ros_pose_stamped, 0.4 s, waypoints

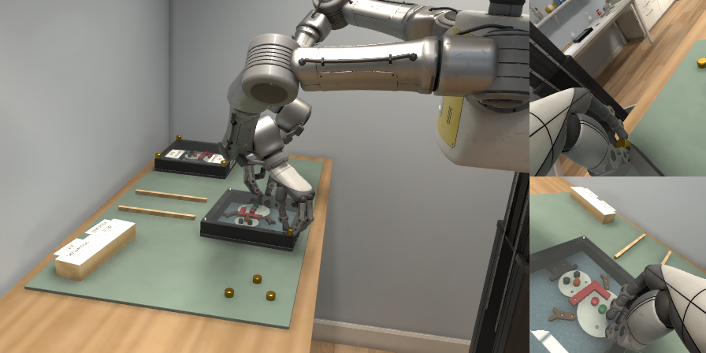R 527 -213 71, -19 17 -97, 96 24 -15, 5, tips 17 40 134, 26 61 136, 7 61 135, -11 44 71. L 432 -19 67, 0 -1 -100, 91 -41 0, 8, tips 17 -39 134, 25 -66 135, 7 -61 135, -11 -46 61. Base. Camera 353 1172 635, 12 -93 -35, -99 -15 6
right_pose: {position: {x: 0.5271, y: -0.2135, z: 0.0708}, orientation: {x: -0.615, y: -0.778, z: -0.006, w: 0.129}}
right_gripper: {position: 0.0051}
right_thumb: {thumb_x: 0.0168, thumb_y: 0.0399, thumb_z: 0.1342}
right_index: {index_x: 0.0260, index_y: 0.0609, index_z: 0.1355}
right_middle: {middle_x: 0.0069, middle_y: 0.0613, middle_z: 0.1353}
right_ring: {ring_x: -0.0107, ring_y: 0.0437, ring_z: 0.0714}
left_pose: {position: {x: 0.4323, y: -0.0194, z: 0.0675}, orientation: {x: 0.839, y: 0.544, z: -0.002, w: 0.003}}
left_gripper: {position: 0.0082}
left_thumb: {thumb_x: 0.0167, thumb_y: -0.0392, thumb_z: 0.1340}
left_index: {index_x: 0.0255, index_y: -0.0657, index_z: 0.1353}
left_middle: {middle_x: 0.0066, middle_y: -0.0615, middle_z: 0.1347}
left_ring: {ring_x: -0.0107, ring_y: -0.0456, ring_z: 0.0607}
base: {forward: 0.0000, left: 0.0000, turn_left: 0.000}

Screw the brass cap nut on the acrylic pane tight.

right_pose: {position: {x: 0.5257, y: -0.2149, z: 0.0647}, orientation: {x: -0.616, y: -0.777, z: -0.004, w: 0.132}}
right_gripper: {position: 0.0105}
right_thumb: {thumb_x: 0.0164, thumb_y: 0.0398, thumb_z: 0.1342}
right_index: {index_x: 0.0256, index_y: 0.0608, index_z: 0.1350}
right_middle: {middle_x: 0.0067, middle_y: 0.0717, middle_z: 0.1404}
right_ring: {ring_x: -0.0107, ring_y: 0.0433, ring_z: 0.0714}
left_pose: {position: {x: 0.4329, y: -0.0190, z: 0.0667}, orientation: {x: 0.894, y: 0.447, z: 0.002, w: 0.002}}
left_gripper: {position: 0.0000}
left_thumb: {thumb_x: 0.0187, thumb_y: -0.0692, thumb_z: 0.1210}
left_index: {index_x: 0.0226, index_y: -0.0505, index_z: 0.1296}
left_middle: {middle_x: 0.0060, middle_y: -0.0484, middle_z: 0.1282}
left_ring: {ring_x: -0.0107, ring_y: -0.0455, ring_z: 0.0607}
